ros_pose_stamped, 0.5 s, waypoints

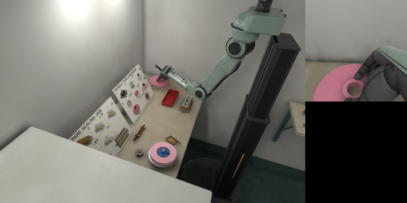R 609 -409 96, 51 -20 -84, -34 -94 2, 28, tips 20 24 148, 20 88 150, 8 54 75, -13 51 67. Camera 220 1140 1052, 22 -76 -61, -95 -30 3
pose: {position: {x: 0.6089, y: -0.4088, z: 0.0961}, orientation: {x: 0.944, y: -0.162, z: 0.281, w: 0.058}}
gripper: {position: 0.0284}
thumb: {thumb_x: 0.0199, thumb_y: 0.0235, thumb_z: 0.1484}
index: {index_x: 0.0198, index_y: 0.0876, index_z: 0.1499}
middle: {middle_x: 0.0080, middle_y: 0.0544, middle_z: 0.0753}
ring: {ring_x: -0.0134, ring_y: 0.0508, ring_z: 0.0674}

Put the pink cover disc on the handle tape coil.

pose: {position: {x: 0.5631, y: -0.2293, z: 0.1708}, orientation: {x: 0.959, y: 0.000, z: 0.283, w: 0.032}}
gripper: {position: 0.0133}
thumb: {thumb_x: 0.0206, thumb_y: 0.0375, thumb_z: 0.1458}
index: {index_x: 0.0216, index_y: 0.0733, index_z: 0.1472}
middle: {middle_x: 0.0080, middle_y: 0.0545, middle_z: 0.0752}
ring: {ring_x: -0.0133, ring_y: 0.0509, ring_z: 0.0673}
